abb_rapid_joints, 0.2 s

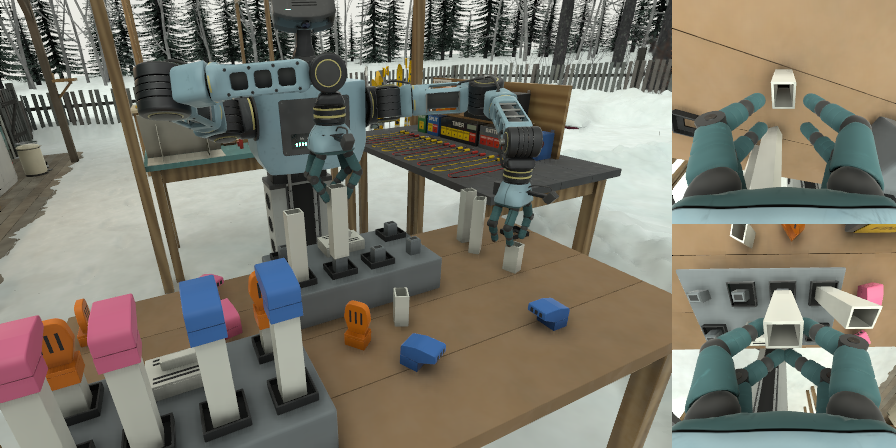R joints 113 33 -96 102 -70 93 -21, 435 -89 252, 0 -1 -100, 0 -100 1, 27, tips 19 -22 130, 19 21 130, -19 6 126, -19 -5 126. L joints 100 61 -111 94 -86 77 -41, 495 333 88, 0 0 -100, 29 -96 0, 39, tips 19 28 131, 19 -27 131, -19 -27 131, -19 28 131. Torso joints 651. Base. Camera 1124 -362 505, -85 34 -40, 39 92 -4
T_ROB_R: MoveAbsJ [112.7,32.8,-95.9,102.2,-70.4,92.9,-21.3], vmax, fine, tool0;
T_ROB_R: g_MoveTo 26.7;
T_ROB_R: Set_thumb [18.6,-21.9,129.8];
T_ROB_R: Set_index [18.6,21.0,130.3];
T_ROB_R: Set_middle [-18.6,5.6,125.7];
T_ROB_R: Set_ring [-18.6,-5.2,125.7];
T_ROB_L: MoveAbsJ [100.1,61.4,-111.5,94.5,-86.3,76.8,-41.0], vmax, fine, tool0;
T_ROB_L: g_MoveTo 38.6;
T_ROB_L: Set_thumb [18.6,27.6,131.2];
T_ROB_L: Set_index [18.6,-27.2,131.4];
T_ROB_L: Set_middle [-18.6,-27.4,131.2];
T_ROB_L: Set_ring [-18.6,27.6,131.3];
Set_torso [650.8];
Set_base [0.0,0.0,0.0];

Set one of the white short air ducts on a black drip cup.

T_ROB_R: MoveAbsJ [111.4,32.9,-96.9,103.2,-71.8,91.3,-20.8], vmax, fine, tool0;
T_ROB_R: g_MoveTo 11.8;
T_ROB_R: Set_thumb [18.6,-1.6,122.2];
T_ROB_R: Set_index [18.6,-10.9,115.3];
T_ROB_R: Set_middle [-18.6,-8.2,118.1];
T_ROB_R: Set_ring [-18.6,8.6,118.1];
T_ROB_L: MoveAbsJ [98.0,60.6,-113.1,93.5,-87.3,73.3,-41.0], vmax, fine, tool0;
T_ROB_L: g_MoveTo 39.0;
T_ROB_L: Set_thumb [18.6,28.3,131.7];
T_ROB_L: Set_index [18.6,-27.6,131.4];
T_ROB_L: Set_middle [-18.6,-27.7,131.5];
T_ROB_L: Set_ring [-18.6,27.9,131.5];
Set_base [0.2,0.1,0.0];
